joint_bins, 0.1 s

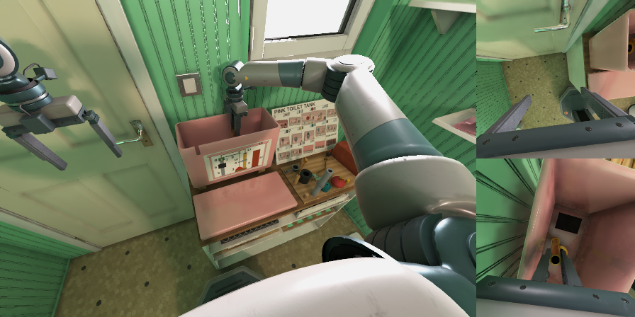R joints 96 33 -101 83 -85 83 -48, 693 -218 992, 0 -1 -100, -99 -12 0, 24. L joints 105 49 -89 110 -76 98 -118, 554 263 1135, 0 0 -100, 0 -100 0, 128. Torso joints 746. Base. Head -20 48. Camera 131 -27 1469, 63 -23 -75, -34 -94 0

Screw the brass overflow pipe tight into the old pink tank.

128 128 128 128 128 128 128 72 128 128 128 128 128 128 128 255 128 128 128 128 128 128
